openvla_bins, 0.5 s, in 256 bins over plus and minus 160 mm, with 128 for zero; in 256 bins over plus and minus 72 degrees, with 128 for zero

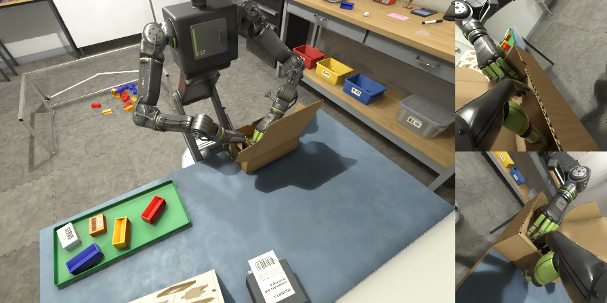R 40 10 961, 24 78 58, 85 -46 27, 41, tips 16 23 124, 21 79 125, 4 78 125, -12 75 121, -27 77 109. L 164 -41 1033, 14 80 58, 86 -39 32, 96, tips 14 14 122, 19 -106 124, 2 -105 125, -13 -107 121, -28 -104 103. Base. Camera 760, -4 -67 -74

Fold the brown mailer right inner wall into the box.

124 131 127 126 126 132 78 128 131 128 128 124 128 128 125 128 128 125 128 128 125 128 128 128 128 128 128 128 255 128 128 128 128 128 128 128 128 128 128 128 128 128 128 128 128 128 128
